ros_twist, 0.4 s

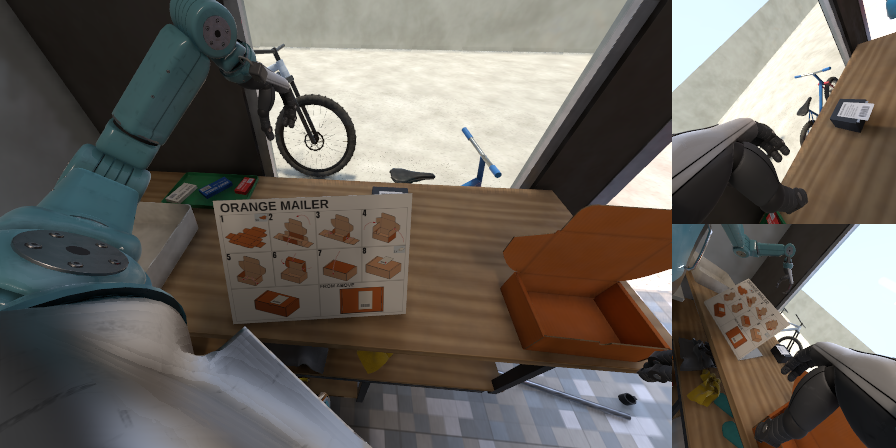R 396 -240 257, 12 27 -96, 40 87 30, 73, tips 15 3 124, 21 91 125, 4 91 126. L 467 481 354, 1 0 -100, -98 -17 -1, 52, tips 15 -14 124, 22 -80 125, 4 -80 125. Base. Head 38 46. Camera 116 50 609, 55 43 -72, 61 -79 0

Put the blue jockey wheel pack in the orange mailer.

right_twist: {linear: {x: 0.000, y: 0.000, z: 0.000}, angular: {x: 0.00, y: 0.00, z: 0.00}}
right_gripper: {position: 0.073}
right_thumb: {thumb_x: 0.000, thumb_y: 0.000, thumb_z: 0.000}
right_index: {index_x: 0.000, index_y: 0.000, index_z: 0.000}
right_middle: {middle_x: 0.000, middle_y: 0.000, middle_z: 0.000}
left_twist: {linear: {x: 0.000, y: 0.000, z: 0.000}, angular: {x: 0.00, y: 0.00, z: 0.00}}
left_gripper: {position: 0.052}
left_thumb: {thumb_x: 0.000, thumb_y: 0.000, thumb_z: 0.000}
left_index: {index_x: 0.000, index_y: 0.000, index_z: 0.000}
left_middle: {middle_x: 0.000, middle_y: 0.000, middle_z: 0.000}
cmd_vel: {linear: {x: -0.046, y: 0.222}, angular: {z: -0.239}}
head: {pan: 0.00, tilt: 0.00}
